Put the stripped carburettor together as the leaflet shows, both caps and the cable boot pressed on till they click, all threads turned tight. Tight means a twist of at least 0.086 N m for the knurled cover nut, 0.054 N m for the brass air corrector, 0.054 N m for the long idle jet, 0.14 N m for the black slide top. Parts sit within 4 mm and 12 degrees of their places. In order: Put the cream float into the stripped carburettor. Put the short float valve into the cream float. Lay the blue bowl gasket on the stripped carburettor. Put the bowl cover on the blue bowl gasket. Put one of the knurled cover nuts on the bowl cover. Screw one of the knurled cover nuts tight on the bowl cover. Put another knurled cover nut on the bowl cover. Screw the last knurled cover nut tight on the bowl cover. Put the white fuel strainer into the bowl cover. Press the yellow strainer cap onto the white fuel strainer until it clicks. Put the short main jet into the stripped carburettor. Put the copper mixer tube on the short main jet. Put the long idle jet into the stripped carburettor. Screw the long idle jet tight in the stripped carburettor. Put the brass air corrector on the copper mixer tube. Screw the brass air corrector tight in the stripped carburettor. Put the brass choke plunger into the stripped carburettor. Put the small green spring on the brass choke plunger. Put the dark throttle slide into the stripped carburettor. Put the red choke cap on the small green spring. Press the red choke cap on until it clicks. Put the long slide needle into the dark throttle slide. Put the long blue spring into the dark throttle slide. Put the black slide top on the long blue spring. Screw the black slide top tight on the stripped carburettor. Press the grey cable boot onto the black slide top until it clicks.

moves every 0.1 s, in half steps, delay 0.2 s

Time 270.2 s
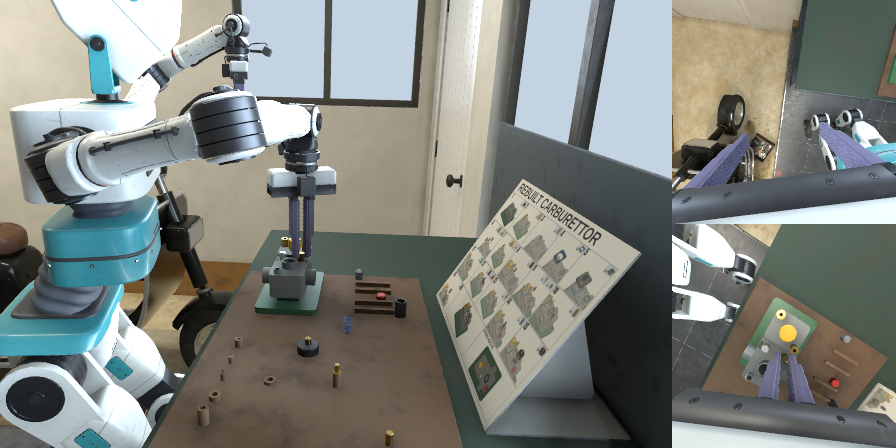C517 R483588483500600500594500533013e465517410 L429537612500600500522500402128e363504624

R500500500500588500500
R500500500500604500500
R500500500500608500500e495482504
R500500500500610500500
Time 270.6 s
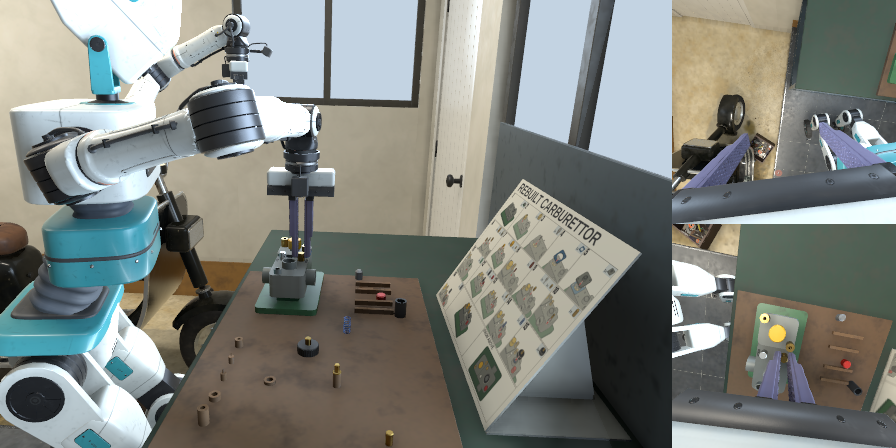C517 R483588483500600500598500479013e464515410 L429537612500600500522500402128e363504624

R500500500500602500510
R500500500500562500504
R500500500500520500500
hold
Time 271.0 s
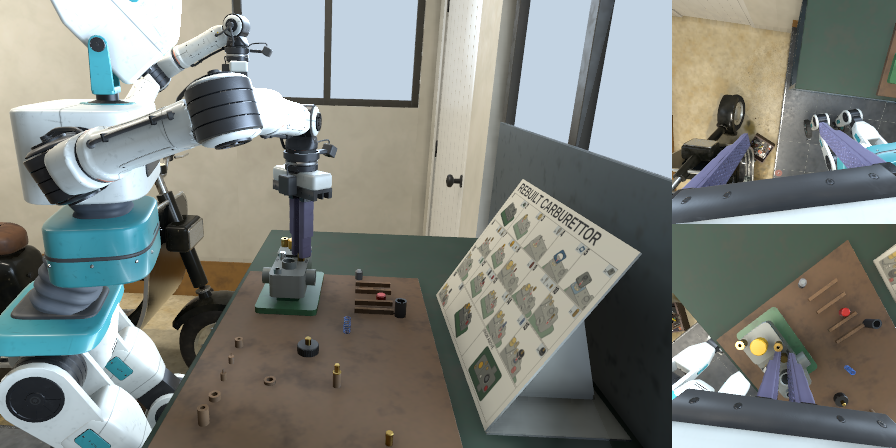C517 R483588482500600500562500422013e463512411 L429537612500600500522500402128e363504624

hold
R500500500500500500500
R500500500500492500500
R500500500500454500500
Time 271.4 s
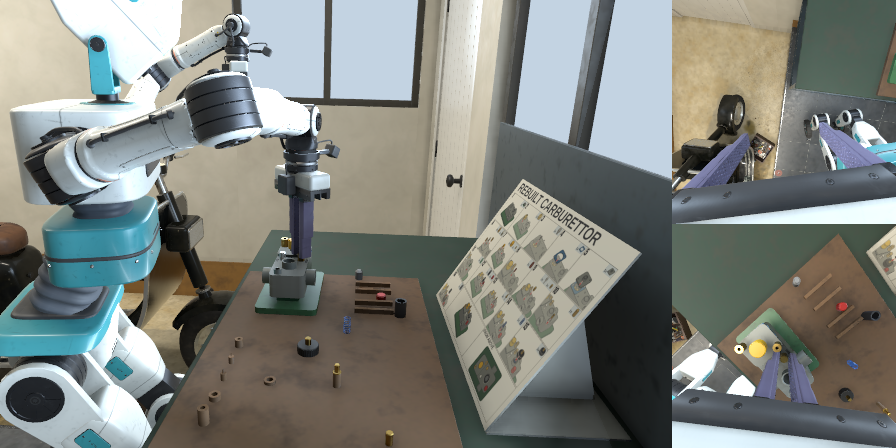C517 R483588482500600500561500421017e463512411 L429537612500600500522500402128e363504624

R500500500500414500500
R500500500500396500500e504510499
R500500500500392500500
R500500500500390500500
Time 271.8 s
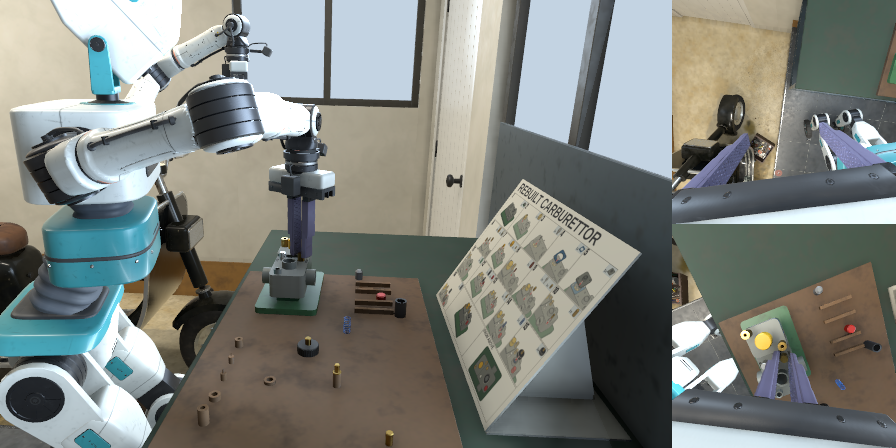C517 R483588482500600500594500465017e464514410 L429537612500600500522500402128e363504624

R500502500500398500500
R500500500500438500500
R500500500500480500500
hold
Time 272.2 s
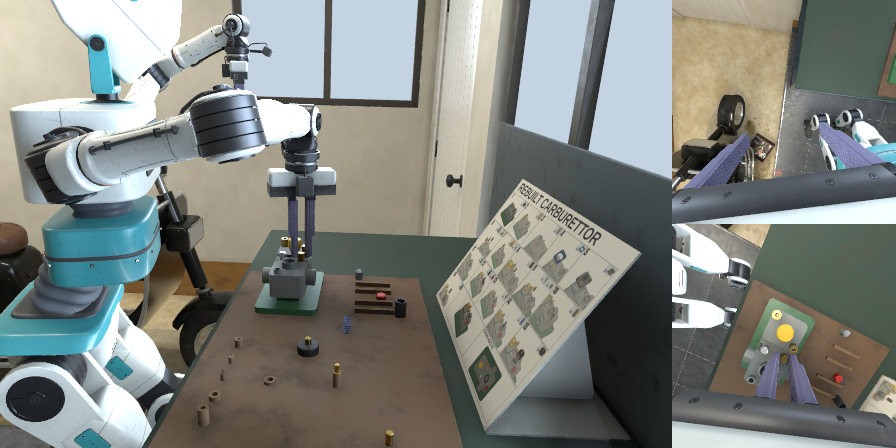C517 R483588482500600500595500533017e465517410 L429537612500600500522500402128e363504624

R500500500500500500483
hold
hold
hold
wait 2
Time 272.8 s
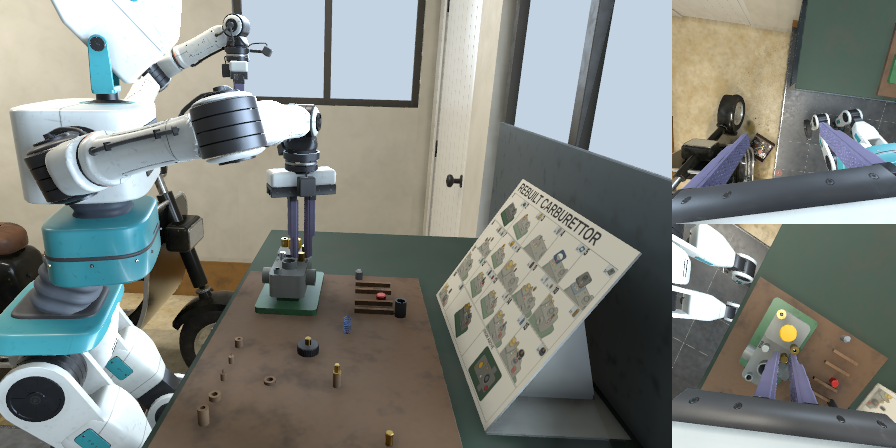C517 R483588483500600500594500534013e465517410 L429537612500600500522500402128e363504624

R500500500500508500500
R500500500500548500500e496488501
R500500500500588500500
R500500500500606500500
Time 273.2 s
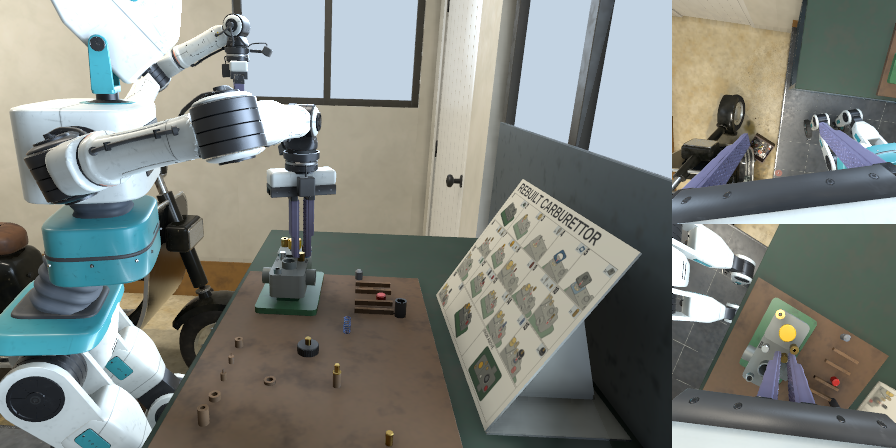C517 R483588482500600500598500519013e464516410 L429537612500600500522500402128e363504624

R500500500500608500500e494482502
R500500500500608500500
R500500500500602500510
R500500500500562500504
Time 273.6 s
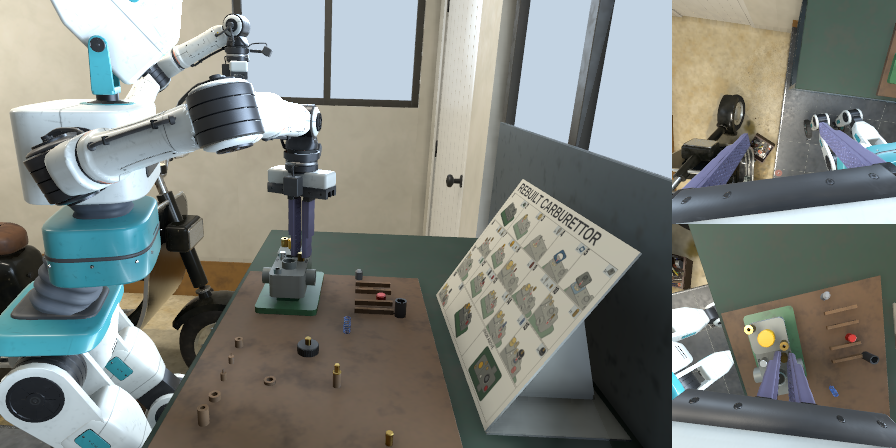C517 R483588483500600500581500441013e463512411 L429537612500600500522500402128e363504624

R500500500500520500500
R500500500500504500500
hold
hold
